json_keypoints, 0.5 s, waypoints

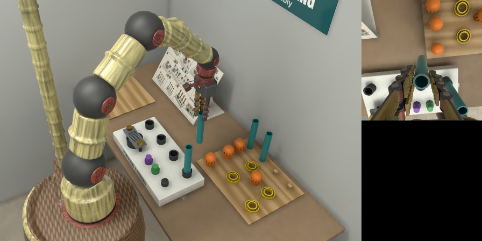R 538 324 1017, 0 0 -100, 17 -98 0, 28. Base. Camera 27 -809 2144, 25 68 -69, 95 -31 4
{"arm": {"points": [538.1, 324.7, 1137.4, 533.7, 348.3, 1017.4, 542.1, 300.6, 1017.4]}, "base": [0.0, 0.0, 0.000]}

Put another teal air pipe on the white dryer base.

{"arm": {"points": [414.0, 407.0, 1134.5, 409.5, 428.6, 1014.4, 417.3, 384.5, 1014.6]}, "base": [0.1, 0.0, 0.000]}
